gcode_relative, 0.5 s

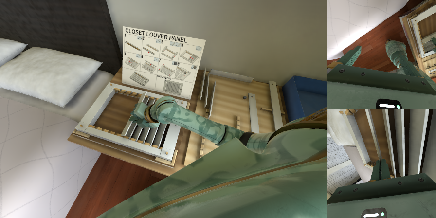R 443 -57 867, 52 51 -69, -49 -48 -73, 4. L 392 413 1248, 0 0 -100, 0 -100 0, 110. Base. Head -28 56. Camera 118 -33 1394, 49 -26 -83, -47 -88 0

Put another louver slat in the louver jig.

T1 G91 G1 X3.3 Y3.6 Z-18.4 A0.7 B-1.1 C0.0 S0.0
